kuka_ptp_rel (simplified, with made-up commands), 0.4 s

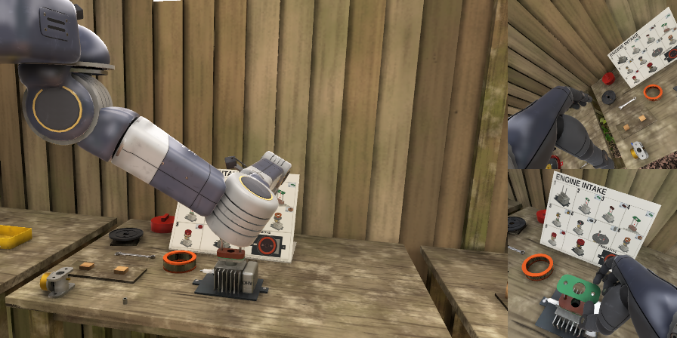R joints 74 61 -79 72 86 -55 -6, 548 -379 181, 0 41 -91, 100 0 0, 19, tips 17 23 107, 17 69 108, 6 44 65, -10 42 57, -22 41 52. L joints 18 110 -56 98 77 -115 75, 426 29 523, 0 0 -100, -100 0 0, 96, tips 15 12 123, 21 -106 124, 4 -106 125, -13 -107 122, -28 -104 102. Torso joints 745. Base. Camera -464 -588 533, 97 17 -18, 18 -98 3

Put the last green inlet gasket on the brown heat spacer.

R: PTP_REL {A1 -0.16, A2 -2.31, A3 -0.28, A4 -1.87, A5 -0.55, A6 1.29, A7 -2.55}
R: GRIP(3.2)
L: PTP_REL {A1 -0.07, A2 0.06, A3 0.02, A4 0.06, A5 0.05, A6 -0.08, A7 0.12}
